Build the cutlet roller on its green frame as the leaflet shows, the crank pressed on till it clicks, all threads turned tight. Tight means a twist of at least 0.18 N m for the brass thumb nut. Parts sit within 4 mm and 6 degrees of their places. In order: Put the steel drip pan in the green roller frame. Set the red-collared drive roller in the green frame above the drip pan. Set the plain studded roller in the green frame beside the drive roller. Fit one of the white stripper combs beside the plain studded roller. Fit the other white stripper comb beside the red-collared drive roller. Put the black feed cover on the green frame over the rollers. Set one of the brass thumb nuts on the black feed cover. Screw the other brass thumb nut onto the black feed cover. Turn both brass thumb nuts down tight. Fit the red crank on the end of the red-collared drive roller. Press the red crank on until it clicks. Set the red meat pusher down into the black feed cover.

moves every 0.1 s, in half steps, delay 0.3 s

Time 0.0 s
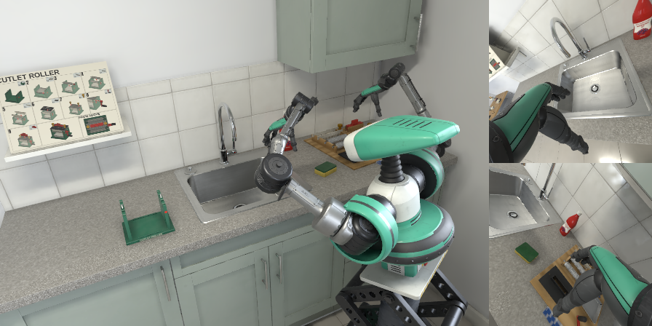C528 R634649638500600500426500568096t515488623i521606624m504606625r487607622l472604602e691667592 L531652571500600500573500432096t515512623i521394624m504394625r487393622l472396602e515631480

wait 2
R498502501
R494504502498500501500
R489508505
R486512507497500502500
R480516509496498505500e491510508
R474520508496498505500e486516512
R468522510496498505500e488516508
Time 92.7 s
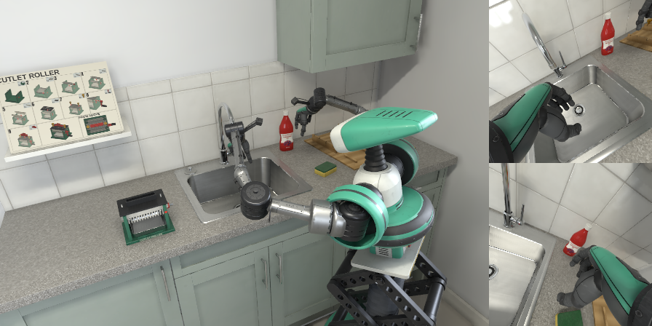C528 R563665644483599503480494598040t515509625i516584626m506543574r490540566l478539560e655658634 L502673594529595508528499404037t515479625i521427625m504428626r487427622l473425609e509657490

B475454495
B476455496
B477457496
B478459496
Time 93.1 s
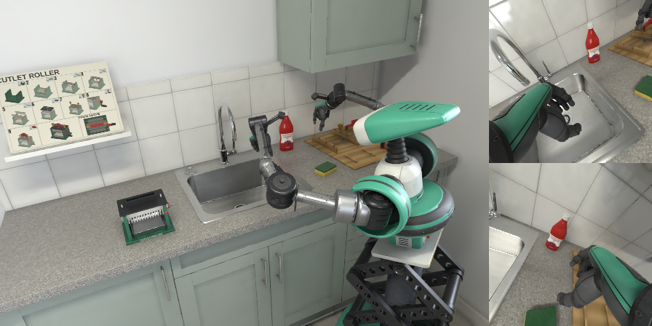C528 R586665655483598503482494598040t515509625i516584626m506543574r490540566l478539560e677658643 L524673606529595507527499404037t515479625i521427625m504428626r487427622l473425609e529657502

B479461496
B481463496
B482466497
B483469497
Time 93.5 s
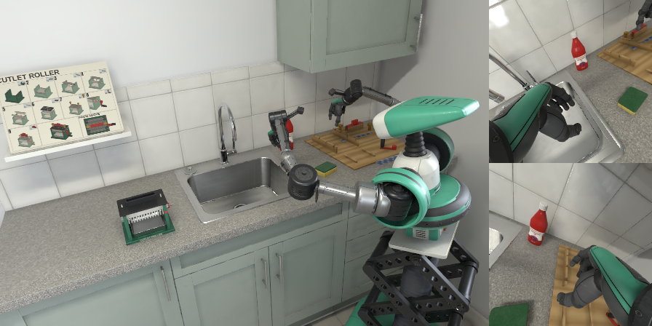C528 R606665664483598503483494598040t515509625i516584626m506543574r490540566l478539560e697658651 L544673616529595507525499403037t515479625i521427625m504428626r487427622l473425609e547657511

B485472497
B487474497
B488477498
B489481498
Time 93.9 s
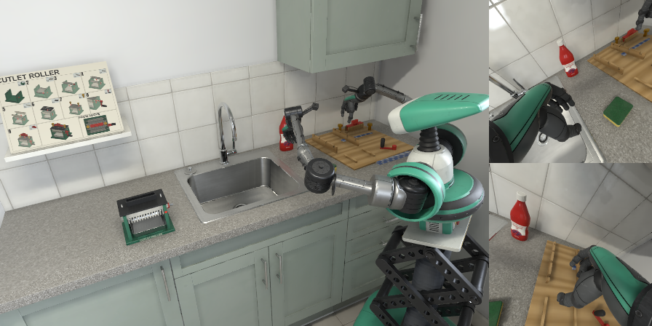C528 R622665671483598503484494599040t515509625i516584626m506543574r490540566l478539560e711658657 L559673624529595507524499403037t515479625i521427625m504428626r487427622l473425609e560657519

B492485498
B494488499
B495491500
B497494500
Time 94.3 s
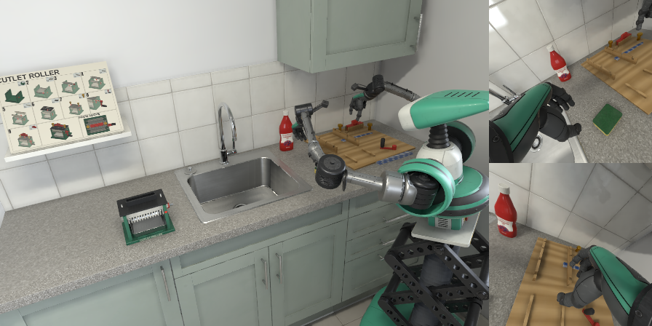C528 R633665676483598503485494599040t515509625i516584626m506543574r490540566l478539560e721658661 L569673629529595506524499403037t515479625i521427625m504428626r487427622l473425609e569657523

hold
hold
hold
hold
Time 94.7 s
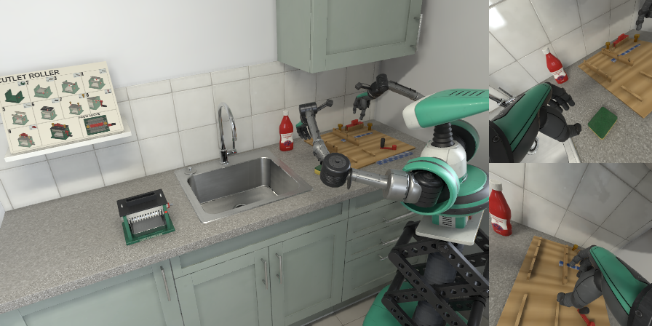C528 R636665677483598503485494599040t515509625i516584626m506543574r490540566l478539560e724658663 L572673631529595506524499403037t515479625i521427625m504428626r487427622l473425609e572657525

hold
hold
R502512528499502498500t500503500i500497500
R504526555499506496500t500504500i500496500
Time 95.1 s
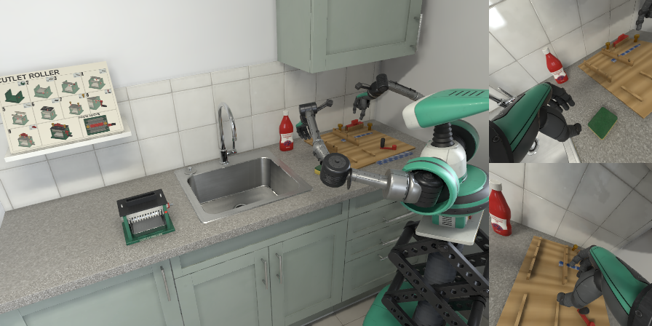C528 R636665677483599503485494599040t515509625i516584626m506543574r490540566l478539560e724658662 L572673630530595507524499403037t515479625i521427625m504428626r487427622l473425609e572657525

R507538580498510494500
R508544592498510494500t500501500
R507546598498510494500t500509499i500490499m500500498r500500498l501500498
R507546598499510496500t500499500i500499500m501500500r500500501l501500500
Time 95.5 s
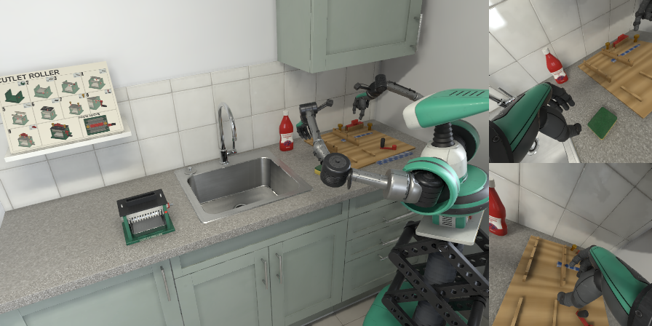C528 R636669685485599503487495599036t515512625i516581626m506543574r490540566l478539560e724660663 L572673630530595507524499403037t515479625i521427625m504428626r487427622l473425609e572657525

R508544596501512494500t500510499i500490499m500500499r500500499l501500499
R508546596500512493500t500497500i500504500m500500501r500500501l500500501
R507544598500512493500t500498500e472502505
R505546599498510494500e465500505
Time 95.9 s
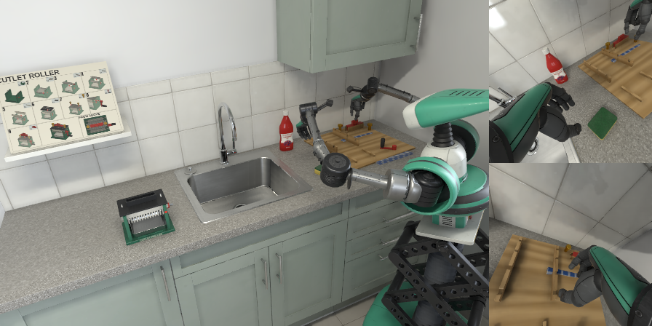C528 R638678705490599502494497600029t515515624i515576625m506543573r490540566l479539559e722663663 L572673631529595507524499403037t515479625i521427625m504428626r487427622l473425609e572657525

R502542598501510494500e453502506
R497540597501512494500e442502504
R484534596501512494500
R473528594501510494500
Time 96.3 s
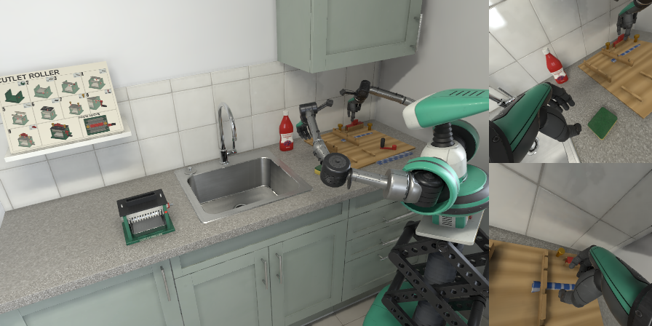C528 R640688725496600500502500600032t515514624i515579625m506543574r490540566l479539560e715663664 L572673631529595507524499403037t515479625i521427625m504428626r487427622l473425609e572657525

R469518578502508496500
R475512559503506498500
R485506535503504498500
hold
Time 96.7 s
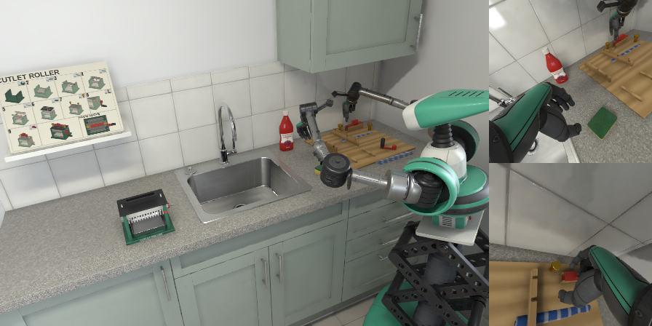C528 R636696745500600499509501600032t515514624i515579625m506543574r490540566l479539560e694663663 L572673631529595507524499403037t515479625i521427625m504428626r487427622l473425609e571657525

hold
hold
hold
hold
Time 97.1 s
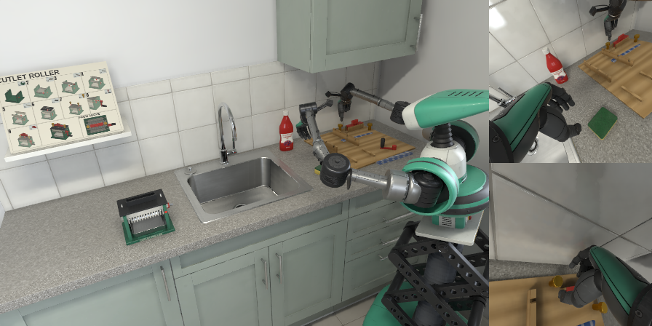C528 R634698750502600499512500599032t515514624i515579625m506543574r490540566l479539560e683662660 L572673630530595507524499403037t515479625i521427625m504428626r487427622l473425609e571657525

R497498499
R494498499
hold
hold
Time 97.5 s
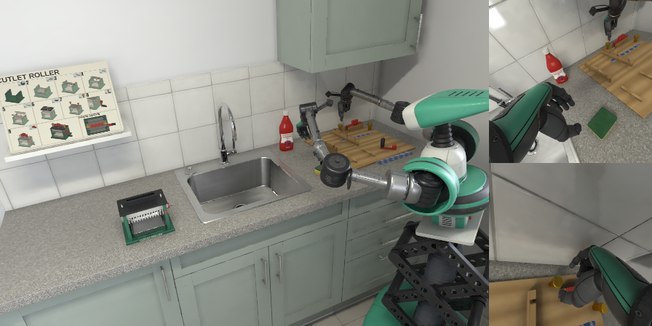C528 R634698751502600500512500599032t515514624i515579625m506543574r490540566l479539560e683662660 L572673631530595507524499403037t515479625i521427625m504428626r487427622l473425609e571657525

hold
R503524498498500501500t500504500i500497500
R505548497497502502500t500506500i500495500
R506554498
